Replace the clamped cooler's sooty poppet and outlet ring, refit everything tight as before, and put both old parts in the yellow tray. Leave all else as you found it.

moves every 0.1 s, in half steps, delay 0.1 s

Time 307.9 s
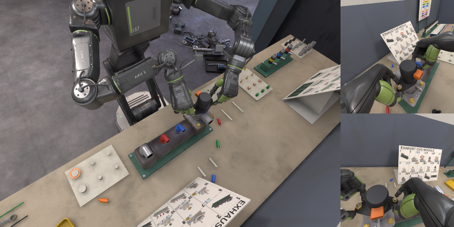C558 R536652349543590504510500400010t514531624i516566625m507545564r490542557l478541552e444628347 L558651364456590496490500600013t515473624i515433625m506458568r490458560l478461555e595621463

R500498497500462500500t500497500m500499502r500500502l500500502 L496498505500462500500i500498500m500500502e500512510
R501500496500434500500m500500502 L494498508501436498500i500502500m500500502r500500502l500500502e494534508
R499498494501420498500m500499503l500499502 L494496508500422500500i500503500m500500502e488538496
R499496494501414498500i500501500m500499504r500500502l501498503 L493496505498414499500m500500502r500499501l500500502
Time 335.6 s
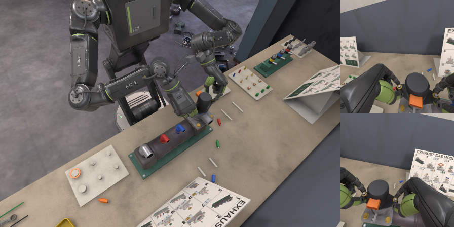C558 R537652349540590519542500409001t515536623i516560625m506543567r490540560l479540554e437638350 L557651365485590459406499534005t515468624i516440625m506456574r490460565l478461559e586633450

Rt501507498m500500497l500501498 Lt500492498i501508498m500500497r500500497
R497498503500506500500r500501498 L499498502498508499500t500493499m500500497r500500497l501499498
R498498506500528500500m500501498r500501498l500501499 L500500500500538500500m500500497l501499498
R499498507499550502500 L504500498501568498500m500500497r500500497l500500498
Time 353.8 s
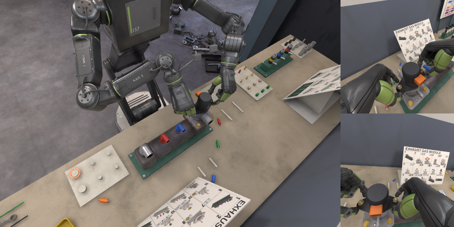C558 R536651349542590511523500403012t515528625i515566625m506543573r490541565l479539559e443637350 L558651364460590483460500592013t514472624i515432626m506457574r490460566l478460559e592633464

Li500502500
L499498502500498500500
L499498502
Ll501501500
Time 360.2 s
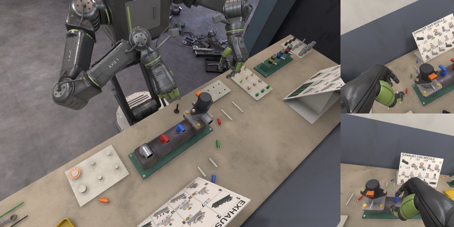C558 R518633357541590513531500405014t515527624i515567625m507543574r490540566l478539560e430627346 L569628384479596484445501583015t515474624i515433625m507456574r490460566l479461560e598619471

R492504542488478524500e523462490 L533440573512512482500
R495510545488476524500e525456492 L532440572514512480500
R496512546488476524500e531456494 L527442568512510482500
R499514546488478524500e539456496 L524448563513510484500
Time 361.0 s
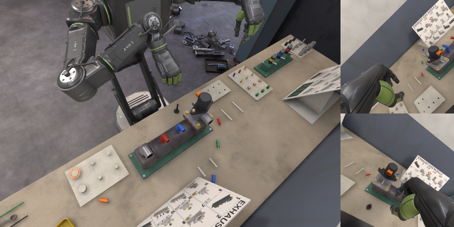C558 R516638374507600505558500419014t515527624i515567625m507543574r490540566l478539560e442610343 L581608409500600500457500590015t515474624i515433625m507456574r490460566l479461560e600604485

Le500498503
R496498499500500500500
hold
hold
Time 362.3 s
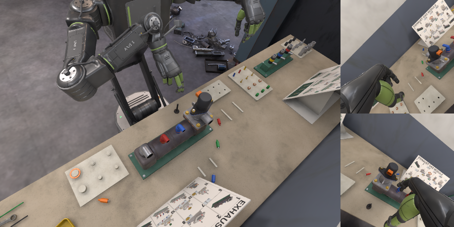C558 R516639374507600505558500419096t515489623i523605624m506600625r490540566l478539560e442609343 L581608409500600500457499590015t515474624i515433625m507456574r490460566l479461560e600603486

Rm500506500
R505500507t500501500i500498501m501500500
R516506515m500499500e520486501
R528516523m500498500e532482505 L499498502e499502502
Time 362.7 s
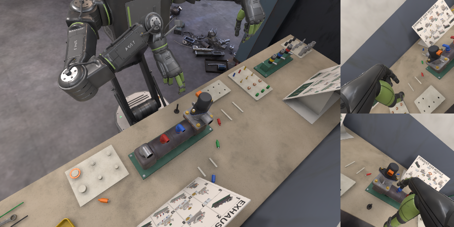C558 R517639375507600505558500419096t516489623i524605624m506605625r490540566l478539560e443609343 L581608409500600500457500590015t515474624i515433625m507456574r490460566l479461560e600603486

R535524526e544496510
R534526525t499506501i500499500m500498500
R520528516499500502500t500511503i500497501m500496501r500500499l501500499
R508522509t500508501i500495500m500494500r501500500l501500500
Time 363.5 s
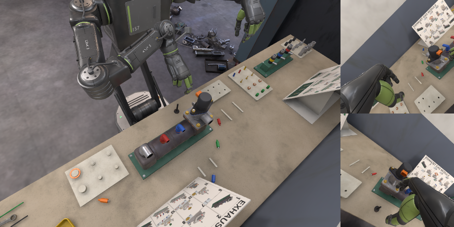C558 R526650381504600504558501418077t515502625i523594626m506593625r490540566l479539560e456611346 L581608409500600500457500590015t515474624i515433625m507456574r490460566l479461560e600603486

R500526500t500508500i500491500m500491500r500500499l500501500
R499526502497500503500i500490500m500488500
R496526502496500502500t500509500i500490500m500488500r500500501l500500501
R496526502496500502500t500509500i500490500m500488500
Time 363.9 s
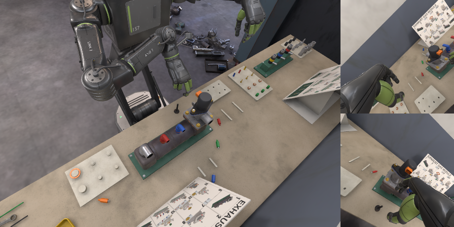C558 R526657381502600501558500418059t515510625i523586626m506583625r490540566l479539560e457614347 L581608409500600500457499590015t515474624i515433625m507456574r490460566l479461560e600603486

R497526500497500503500t500509500i500490500m500489500
R497532500t500509500i500489500m500495500
R497538500t500504500i500494500m500495500
R497548500t500503500i500495500e497522503
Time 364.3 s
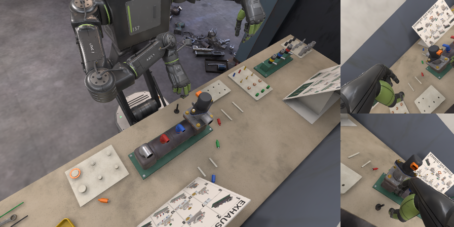C558 R526664381500600500558500419038t515520625i523573626m506573626r490540566l479539560e457618348 L581608409500600500457500590015t515474624i515433625m507456574r490460566l479461560e600603486

R497560500t500502499i500497499l500500499e497524503
R497556500t500508498i500494499m500496499r500500498l500500498e496528505
R497542500t500502500i500499500m500500499r499500500l501500500
R497526500m500501500r500500501
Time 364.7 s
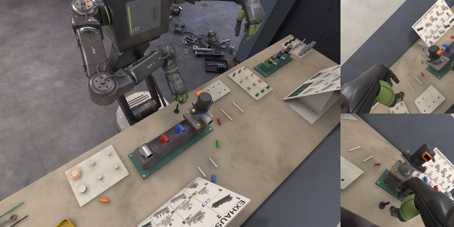C558 R526676381500600500558500419028t515525624i523568625m506569625r490540565l479539559e456623349 L581608409500600500457500590015t515474624i515433625m507456574r490460566l479461560e600603486

Rr500500501l500500501
R497500500
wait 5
L494496501
R497496500
hold
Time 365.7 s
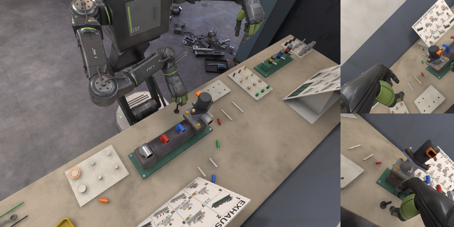C558 R526677381500600500558500419032t515523625i523570626m506570625r490540566l478539560e456624349 L581608409500600500457499590015t515474624i515433625m507456574r490460566l479461560e600603486

L496498499
hold
R497500500t500502500i500499500
R498510499m500498500
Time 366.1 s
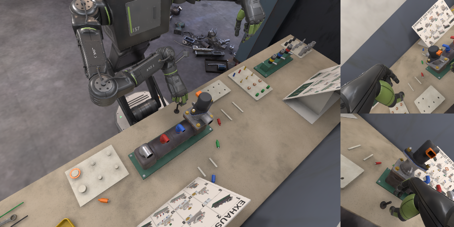C558 R526677381500600500558500419032t515523625i523570626m506570625r490540566l478539560e456624349 L581608409500600500457500590015t515474624i515433625m507456574r490460566l479461560e600603486

R497522497m500499500
R498526499t500506498i500497499m500498499r500500499l501500499
R498528499t500501500i500498500m500498500r500500499l501500500
R497528500r500501500
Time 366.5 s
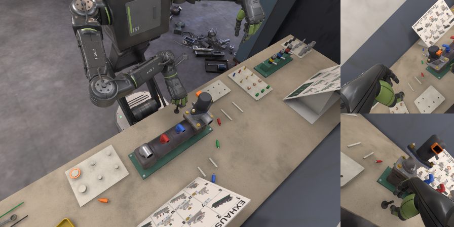C558 R526683381500600500558500419025t515528624i523567625m506568625r490540566l479539559e455627350 L581608409500600500457500590015t515474624i515433625m507456574r490460566l479461560e600603486

R497526500r500500501
R497522500
R497516500
R497510500
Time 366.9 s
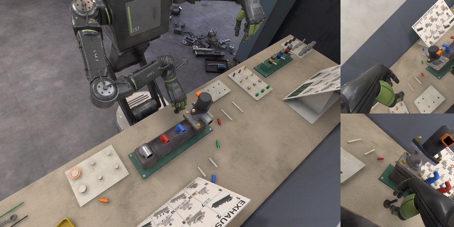C558 R526688381500600500558500419026t515526625i523567626m506567625r490540566l479539560e455630350 L581608409500600500457500590015t515474624i515433625m507456574r490460566l479461560e600603486

hold
hold
Rt500506500i500494500m500495500
hold
Rt500506500i500494500m500495500
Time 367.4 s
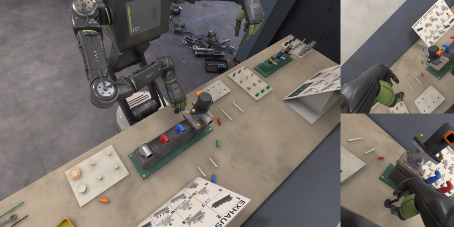C558 R526689381500600500558500419024t515527625i523566626m506566625r490540567l479539560e455631350 L581608409500600500457500590015t515474624i515433625m507456574r490460566l479461560e600603486

Rt500505500i500494500m500495500
Rt500505500i500494500m500495500
Rt500505500i500494500m500495500
Rt500506500i500493500m500495500
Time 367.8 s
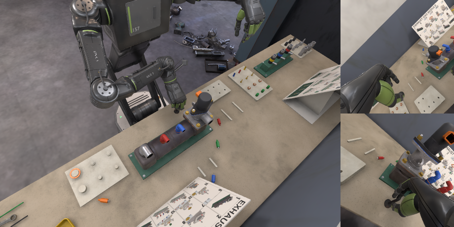C558 R526689381500600500558500419008t515535625i524557626m506559625r490540567l479539560e455631350 L581608409500600500457500590015t515474624i515433625m507456574r490460566l479461560e600603486

Rt500506500m500495500
Rt500506500i500496499m500495500
Rt500504499i500496499m500499499r500500499
Rt500507497i499496499m500498498r500500497l500500498
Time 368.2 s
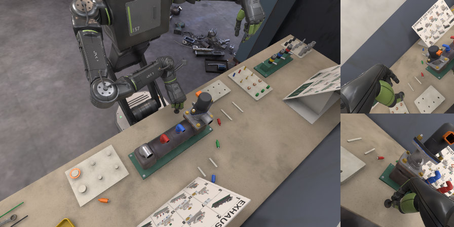C558 R526689381500600500558500419000t515539626i524551626m506555626r490540566l479539560e455631350 L581608409500600500457500590015t515474624i515433625m507456574r490460566l479461560e600603486

Rt500506497l500500497
Rt500507498i499496499m500496499r500500497
R497496500r500500497l500500497e504490498
R497484500
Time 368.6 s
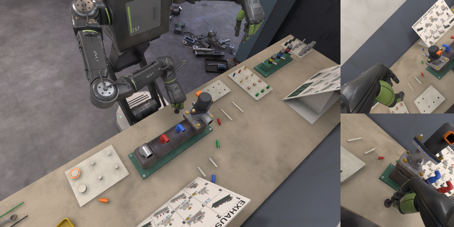C558 R526689381500600500558500418000t515541625i524548625m506555626r490540563l479539557e455630350 L581608409500600500457499590015t515474624i515433625m507456574r490460566l479461560e600603486

R499472502
R497464500i500499500m500495498r500501498l500501499
R497454500
R497434500
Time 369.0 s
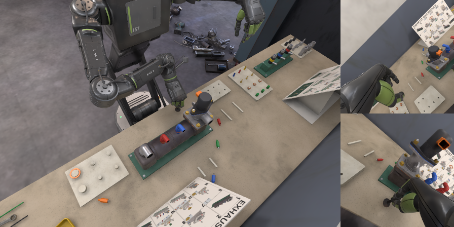C558 R526684381500600500558500419000t515542625i523547625m506555626r490540561l479539555e455628350 L581608409500600500457500590015t515474624i515433625m507456574r490460566l479461560e600603486

R497414500e509456492
R497402500r500501500e510442490
R499396502i499501500
R499394502e511424493
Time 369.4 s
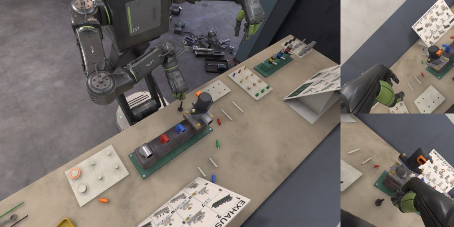C558 R526664380500600500558500418000t514543624i524548625m507553625r490541560l478540554e457615347 L581608409500600500457499590015t515474624i515433625m507456574r490460566l479461560e600603486

R496396502e507396495 Le501506493
R494394501e499390502 Le503498503
R495394496i500498499e491398505
R488400490e477412507
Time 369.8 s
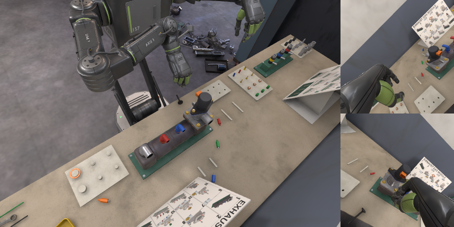C558 R526641380500600500558500418000t514543624i523550625m507553625r490542560l478540554e457593347 L581608409500600500457499590015t515474624i515433625m507456574r490460566l479461560e600603486

R477398481m500498499e462430503
R461412466
R448428450
R435452437
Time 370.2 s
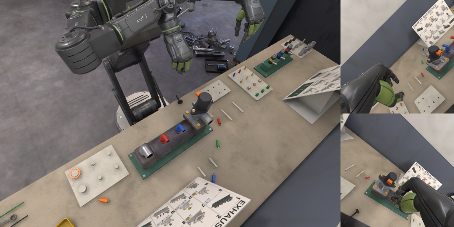C558 R522623376500600500558500418000t514543624i524550625m507553625r490542560l478540554e449583347 L581608409500600500457500590015t515474624i515433625m507456574r490460566l479461560e600603486

R427472431
R424486428
R424494428
R424498428e394522510
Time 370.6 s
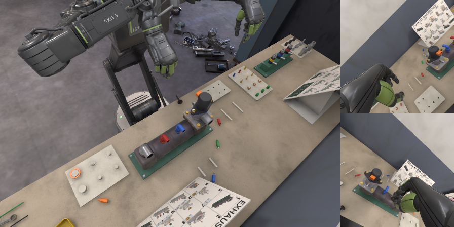C558 R507616362501600500558500418000t514543624i524550625m507553625r490542560l478540554e427585345 L581608409500600500457500590015t515474624i515433625m507456574r490460566l479461560e600603486

R424500428
R429498432
R435498440
R453498457t501503499i500499500m499499499
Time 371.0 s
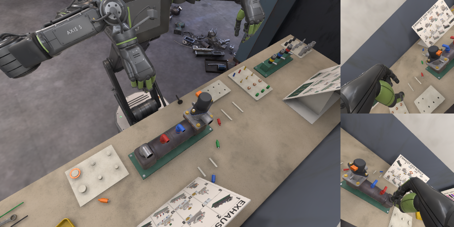C558 R490616346500600500558500418000t514543624i524550625m507553625r490542560l478540554e405591348 L580608409500600500457500590015t515474624i515433625m507456574r490460566l479461560e600603486

R470498473
R486498489
Ri499499499
Ri499498499m500498499
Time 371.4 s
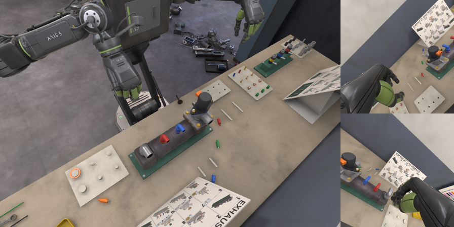C558 R483616339500600500558500418000t514544624i524550625m506553625r490542560l478540554e397594351 L580608409500600500457499590015t515474624i515433625m507456574r490460566l479461560e600603486

hold
hold
R499498502
R500498503500498500500
Ri499499500
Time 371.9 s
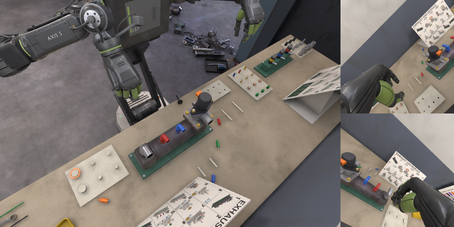C558 R483616339500600500558500418000t514544624i524550625m506553625r490542560l478540554e397594351 L580608409500600500457499590015t515474624i515433625m507456574r490460566l479461560e600603486

R500498503500500500500
hold
Ri499498499
Ri500498499
R501502508500496500500
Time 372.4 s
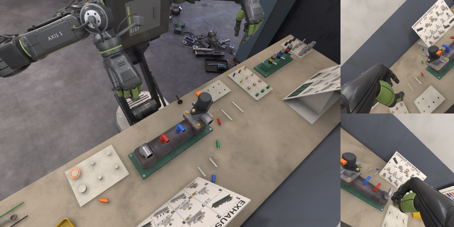C558 R483616339500600500558500419000t514544624i523550625m506553625r490542560l478540554e397594351 L580608409500600500457499590015t515474624i515433625m507456574r490460566l479461560e600603486

R509510520499490502500
R518518535499482502500t501502499i500500499r500500501l501500501
R528528548497474500500t501498500i500502500m500501500r500500502l500500502
R533534558497468500500t501494500i500506500m500504500r499500503l501498503
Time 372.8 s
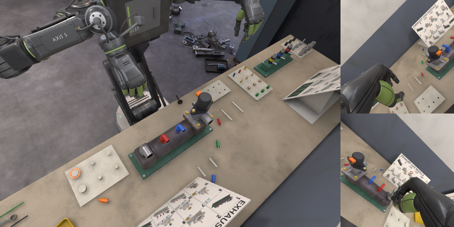C558 R487620346499600499568500427000t514543624i524551625m506553625r490542561l479540555e399595350 L580608409500600500457499590015t515474624i515433625m507456574r490460566l479461560e600603486

R535536562496466502500t501492500i500507500m500505500r499500503l500498503
R533534560496466502500t501492500i500507500m500505500e524504489
R533534560499466502500t500495501r500500502l500500501e532504490
R533534560499466502500t500496501i500504501m500503501l500501501e536508488
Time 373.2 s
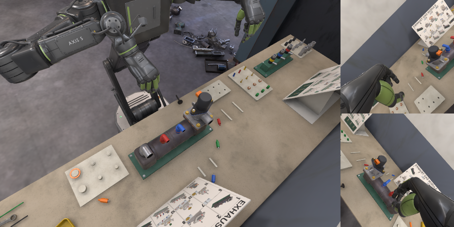C558 R495628359498600496585499447009t515535624i524559625m506559625r490541564l478538558e405596347 L580608409500600500457500590015t515474624i515433625m507456574r490460566l479461560e600603486

R535536562497466500500m500502500e537510486
R533538560497466500500t500497500i500503500m500503500r500499501e541514487
R533540558497466500500t500498500
R532540556497466500500t500497500i500503500m500503500
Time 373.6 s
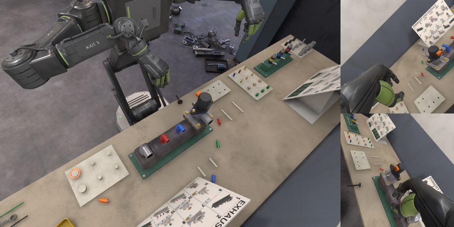C558 R503637371498600493596500471016t515531625i524562625m506562625r490541565l478539559e415599344 L581608409500600500457500590015t515474624i515433625m507456574r490460566l479461560e600603486

R531542554497466500500
R531548554497468500500t500497500i500503500m500503500
R533554555497472500500
R534560556496476499500t500498500i500502500m500502500
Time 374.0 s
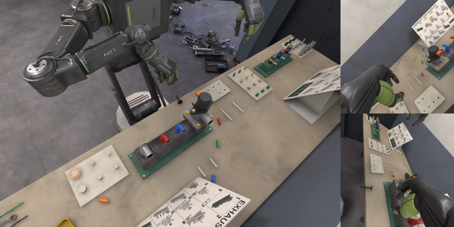C558 R510646382499600491600500492021t515529625i524565625m506565625r490540566l478539559e423603343 L581608409500600500457499590015t515474624i515433625m507456574r490460566l479461560e600603486

R536568557494478498500
R536574557494478498500t500498500i500502500m500502500e571544508
R536576555496476499500e561548511
R535578552496476499500t501497500i500503500m500503500e559552517
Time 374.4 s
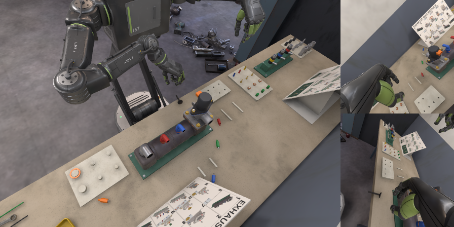C558 R519662394501599487599500510025t514527624i524567625m506567625r490540566l478539559e438613343 L581608409500600500457499590015t515474624i515433625m507456574r490460566l479461560e600603486

R534578550494478498500
R527574543494480498500
R519562531497486497500t500499500
R511554519498492499500
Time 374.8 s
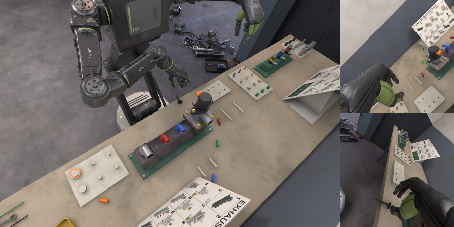C558 R526679403504599484597500526030t515525625i524569625m506569625r490540566l478539559e450624347 L581608409500600500457499590015t515474624i515433625m507456574r490460566l479461560e600603486

R502550510
R499544504
R499536502
R499524502
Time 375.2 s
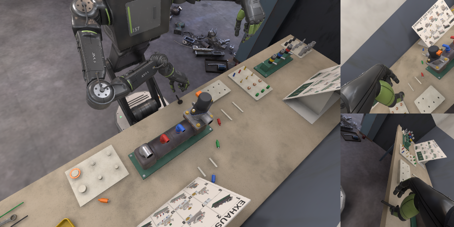C558 R527690405504598483596500528030t515524625i524569625m506569625r490540566l478539559e451632350 L581608409500600500457500590015t515474624i515433625m507456574r490460566l479461560e600603486

hold
hold
hold
hold
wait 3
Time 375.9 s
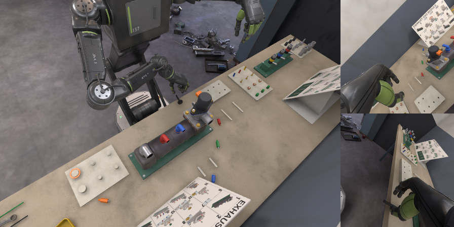C558 R527692405505598483596500528030t515524625i524569625m506569625r490540566l478539559e451634351 L581608409500600500457500590015t515474624i515433625m507456574r490460566l479461560e600603486

R497498497
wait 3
Rt500499500i500502500
Rt499491501i498511502m500493496
Rt499479502i496524502m499478478
